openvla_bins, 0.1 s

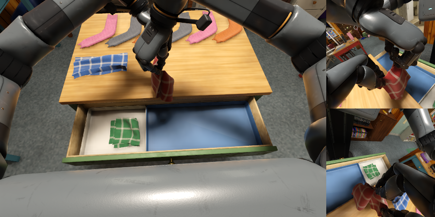R -18 -121 460, 15 30 94, -82 57 -5, 0, tips 16 38 123, 24 50 125, 6 48 124, -14 43 56. L -14 -179 511, 0 67 75, -98 -15 14, 0, tips 16 -38 125, 24 -51 125, 6 -48 125, -14 -43 56. Base. Head -3 63. Camera 658, 0 -45 -89

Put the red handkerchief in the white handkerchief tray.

128 129 128 128 128 140 0 128 128 128 128 128 128 128 128 128 128 128 128 127 128 127 134 125 123 0 128 128 128 128 128 128 128 128 128 128 128 128 128 128 128 128 128
